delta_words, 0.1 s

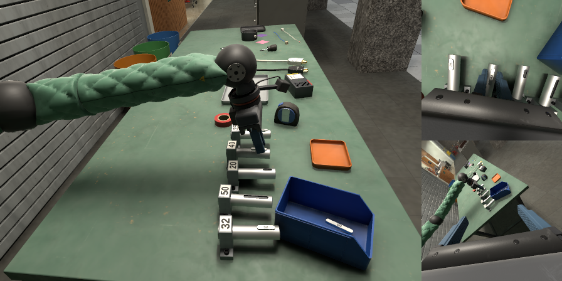R 56 107 -78, 19 48 86, 82 41 -41, 110. L 88 393 526, 25 97 -5, -18 0 -98, 20. Camera 454, -5 57 82, 100 9 0

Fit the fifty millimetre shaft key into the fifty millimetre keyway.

R right 0 tipaway 0 L up 6 near 1 tipaway 0
